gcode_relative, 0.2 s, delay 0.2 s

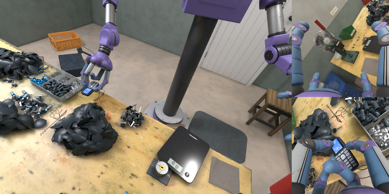R 520 -594 78, 68 -20 -71, -68 20 -71, 0, tips 0 -38 179, 32 1 181, 0 -26 113, -31 2 180. L 761 210 325, 45 -88 -12, -89 -45 0, 195, tips 0 110 179, 110 0 179, 0 -110 179, -110 0 179. Camera 1093 -328 616, -72 3 -69, -10 98 14

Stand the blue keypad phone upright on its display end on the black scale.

T1 G91 G1 X6.2 Y13.0 Z23.8 A1.8 B0.1 C-0.6 S0.0
T2 G91 G1 X0.0 Y0.1 Z0.0
